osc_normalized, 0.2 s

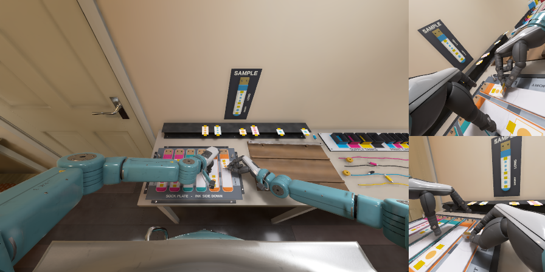R 417 -122 33, 11 80 -59, 97 5 26, 0, tips 15 39 124, 17 49 124, 7 45 63. L 438 -48 57, 23 -22 -95, -83 46 -31, 62, tips 15 7 124, 15 -98 126, 7 -43 74. Base. Head 0 50. Camera 111 0 628, 64 0 -77, 0 -100 0

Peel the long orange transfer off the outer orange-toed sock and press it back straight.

[0.000, 0.000, 0.000, 0.000, 0.000, 0.000, 1.00, 0.000, 0.000, 0.000, 0.000, 0.000, 0.000, 0.000, 0.000, 0.000, 0.013, 0.036, 0.010, -0.067, -0.123, -0.200, -0.30, 0.000, 0.000, 0.000, 0.000, 0.000, 0.000, 0.000, 0.000, 0.000, 0.000, 0.000, 0.000, 0.000, 0.000]
